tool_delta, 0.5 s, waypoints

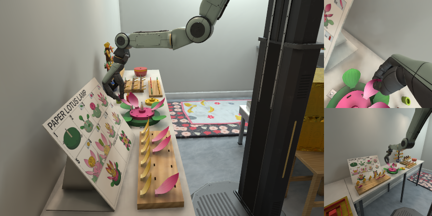R -207 396 1094, 33 94 2, -94 33 -9, 0, tips 19 47 148, 30 62 150, 8 64 149, -14 51 68. Base. Camera 517, 0 38 92, 100 0 0

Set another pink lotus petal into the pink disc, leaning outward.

R500501504499499500500t501505498i500497499m500498499r500500500 B501500500
